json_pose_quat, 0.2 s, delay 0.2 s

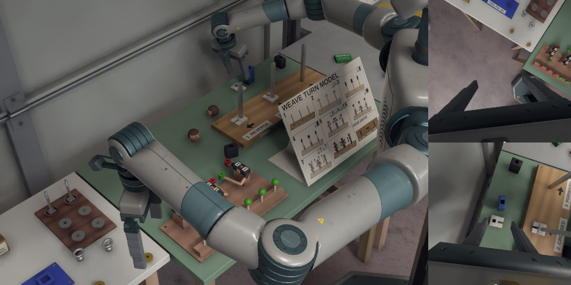R 590 -642 83, -17 -29 -94, -88 48 1, 66. L 629 427 380, 0 0 -100, 0 -100 0, 128. Base. Camera 304 1227 1357, 16 -74 -65, -98 -17 -5
{"right": {"position": [0.590, -0.642, 0.083], "rotation": [0.149, 0.502, -0.848, 0.082], "gripper": 0.066}, "left": {"position": [0.629, 0.427, 0.380], "rotation": [0.000, -1.000, -0.001, 0.001], "gripper": 0.128}, "base": [0.000, 0.000, 0.000]}

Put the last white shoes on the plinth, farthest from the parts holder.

{"right": {"position": [0.598, -0.647, 0.047], "rotation": [0.153, 0.467, -0.867, 0.083]}, "left": {"position": [0.628, 0.427, 0.380]}}
